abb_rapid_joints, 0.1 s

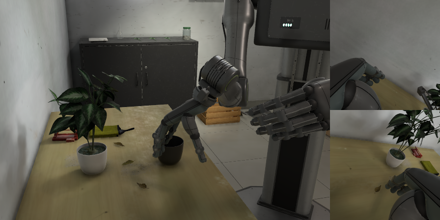R joints 33 -9 88 -38 -110 85, 678 -199 851, 15 14 -98, 9 -99 -12, 114, tips 18 -13 147, 25 124 148, 5 125 149, -15 126 144, -33 121 123. L joints 32 7 97 54 -70 34, 706 31 1039, -8 -88 -46, -99 11 -5, 114, tips 18 13 147, 25 -124 148, 5 -124 149, -15 -125 145, -33 -123 122. Torso joints 773. Camera 1338 160 1246, -80 -49 -33, -53 85 1
T_ROB_R: MoveAbsJ [32.9,-8.5,87.6,-38.3,-110.3,85.4], vmax, fine, tool0;
T_ROB_R: g_MoveTo 114.2;
T_ROB_R: Set_thumb [18.0,-13.0,146.9];
T_ROB_R: Set_index [25.0,124.5,148.1];
T_ROB_R: Set_middle [5.2,124.6,149.3];
T_ROB_R: Set_ring [-15.0,125.8,144.3];
T_ROB_R: Set_little [-33.2,121.5,123.2];
T_ROB_L: MoveAbsJ [32.1,7.1,96.9,54.1,-69.9,34.4], vmax, fine, tool0;
T_ROB_L: g_MoveTo 114.2;
T_ROB_L: Set_thumb [17.9,12.6,147.0];
T_ROB_L: Set_index [25.1,-124.1,148.4];
T_ROB_L: Set_middle [4.7,-124.5,149.1];
T_ROB_L: Set_ring [-14.9,-125.3,144.7];
T_ROB_L: Set_little [-33.4,-123.0,122.4];
Set_torso [773.2];

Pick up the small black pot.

T_ROB_R: MoveAbsJ [22.2,-8.3,106.3,-37.4,-105.2,73.9], vmax, fine, tool0;
T_ROB_R: Set_thumb [17.5,-12.9,147.2];
T_ROB_R: Set_index [24.7,125.1,148.4];
T_ROB_R: Set_middle [5.1,124.4,149.3];
T_ROB_R: Set_ring [-15.1,125.8,144.4];
T_ROB_R: Set_little [-33.7,123.4,122.1];
T_ROB_L: MoveAbsJ [33.5,3.1,86.4,56.2,-69.3,22.8], vmax, fine, tool0;
